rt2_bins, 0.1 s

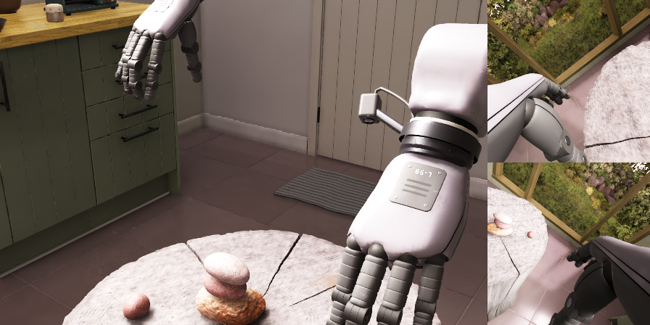R 394 -432 1020, 0 0 -100, 100 0 0, 96, tips 15 -12 123, 26 105 124, 5 106 125, -16 106 122, -40 102 103. L 624 29 940, 0 0 -100, -100 0 0, 96, tips 15 12 123, 26 -105 124, 5 -106 125, -16 -106 122, -40 -102 103. Camera 1024 187 1253, -73 -56 -39, -60 80 0

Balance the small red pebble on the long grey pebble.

0 128 128 123 128 128 128 0 128 128 128 128 128 128 128 128 128 128 128 128 128 128 128 128 128 122 128 128 128 0 128 128 128 128 128 128 128 128 128 128 128 128 128 128 128
